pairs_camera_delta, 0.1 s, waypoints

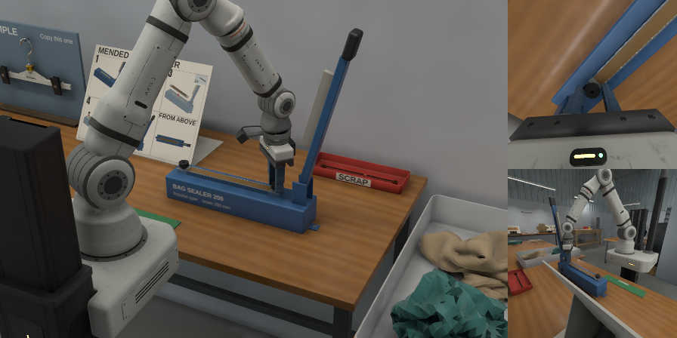R 55 36 1768, 1 87 49, -34 -45 82, 33. Base. Camera 1803, -1 -87 -49

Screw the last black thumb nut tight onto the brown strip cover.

position x=+1 y=+0 z=+0 rotation rx=-0.5 ry=-50.4 rz=-27.6 grip=+1 | base forward=+0 left=+0 turn_left=-0.1
